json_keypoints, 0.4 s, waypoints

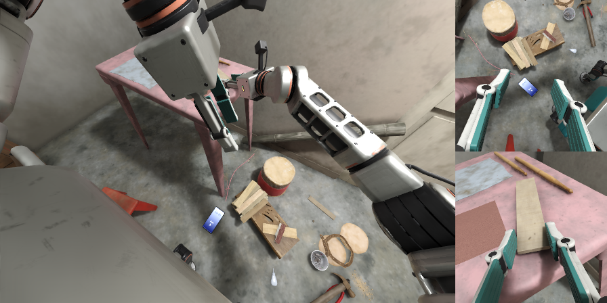R 788 312 702, 34 84 -42, 93 -38 0, 43. L 507 138 813, 18 -30 -94, -86 -51 0, 62. Camera 342 37 1039, 45 28 -85, 53 -85 0
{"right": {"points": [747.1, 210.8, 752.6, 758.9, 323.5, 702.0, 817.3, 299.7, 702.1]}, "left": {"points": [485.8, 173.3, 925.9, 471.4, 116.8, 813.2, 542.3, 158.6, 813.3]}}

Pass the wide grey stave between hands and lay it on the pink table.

{"right": {"points": [747.5, 211.8, 739.3, 752.8, 327.2, 688.5, 825.1, 297.3, 688.3]}, "left": {"points": [486.0, 173.2, 925.9, 471.9, 116.6, 813.3, 542.7, 158.6, 813.4]}}
